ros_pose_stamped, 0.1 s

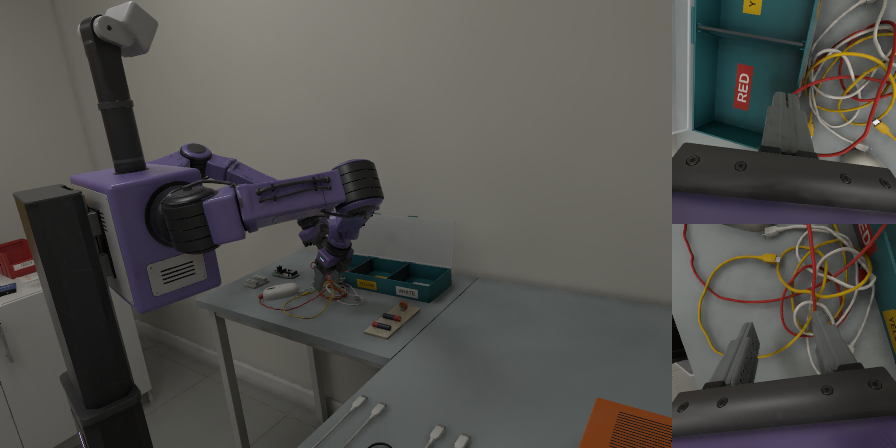R 495 -17 71, -2 49 -87, 100 4 0, 56. L 603 94 89, 31 -21 -93, -94 -21 -27, 1. Base. Camera -226 -1012 573, 60 76 -26, 76 -64 -12
right_pose: {position: {x: 0.4953, y: -0.0173, z: 0.0710}, orientation: {x: -0.668, y: -0.698, z: -0.178, w: 0.184}}
right_gripper: {position: 0.0557}
left_pose: {position: {x: 0.6029, y: 0.0939, z: 0.0890}, orientation: {x: -0.752, y: 0.630, z: -0.191, w: 0.018}}
left_gripper: {position: 0.0008}
base: {forward: 0.0000, left: 0.0000, turn_left: 0.000}

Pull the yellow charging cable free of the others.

right_pose: {position: {x: 0.4909, y: -0.0080, z: 0.0712}, orientation: {x: -0.693, y: -0.673, z: -0.187, w: 0.181}}
left_pose: {position: {x: 0.6030, y: 0.0940, z: 0.0890}, orientation: {x: -0.752, y: 0.630, z: -0.191, w: 0.018}}
left_gripper: {position: 0.0000}
base: {forward: 0.0001, left: 0.0000, turn_left: 0.000}
